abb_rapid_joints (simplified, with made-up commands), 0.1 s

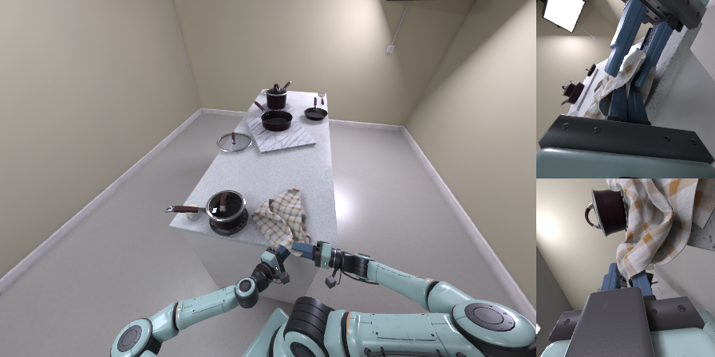R joints -12 -50 -96 143 35 52 -55, 131 -351 977, 92 36 -17, -16 -6 -99, 23. L joints 3 97 64 121 5 -33 12, 161 -354 954, 0 -99 -14, -47 12 -87, 6. Torso joints 332. Camera 10 -61 1623, 48 -54 -69, -75 -67 0
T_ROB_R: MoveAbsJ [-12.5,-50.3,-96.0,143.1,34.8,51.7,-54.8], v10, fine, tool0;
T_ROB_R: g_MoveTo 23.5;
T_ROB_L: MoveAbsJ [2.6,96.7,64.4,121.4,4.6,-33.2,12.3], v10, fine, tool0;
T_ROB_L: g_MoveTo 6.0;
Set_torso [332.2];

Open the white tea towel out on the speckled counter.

T_ROB_R: MoveAbsJ [-11.0,-49.8,-95.1,143.5,34.8,52.5,-54.5], v60, fine, tool0;
T_ROB_L: MoveAbsJ [2.7,96.7,64.4,122.0,4.5,-33.6,12.3], v30, fine, tool0;
T_ROB_L: g_MoveTo 0.1;
